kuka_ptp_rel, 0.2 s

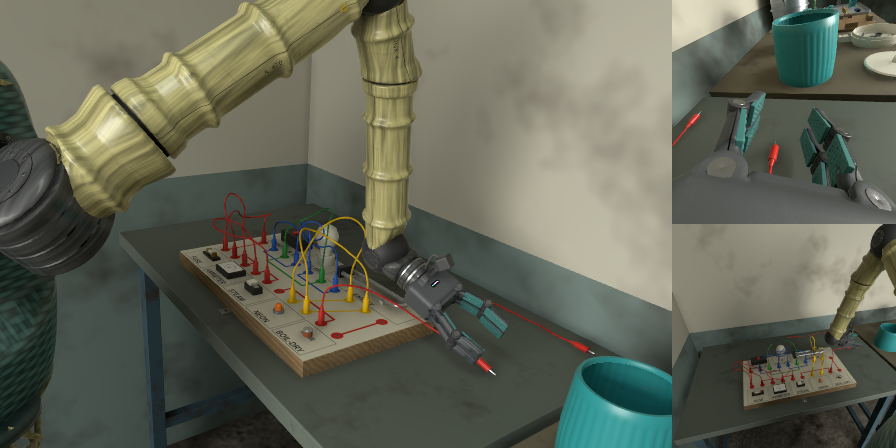R joints 133 26 -12 117 -102 -70 13, 539 -662 76, -17 -89 -43, -84 36 -41, 59. Torso joints 574. Base. Camera -362 -818 566, 85 42 -33, 46 -89 5

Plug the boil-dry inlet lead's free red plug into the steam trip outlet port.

PTP_REL {A1 0.14, A2 0.27, A3 0.38, A4 -1.12, A5 1.70, A6 1.80, A7 -7.51}
GRIP(37.7)
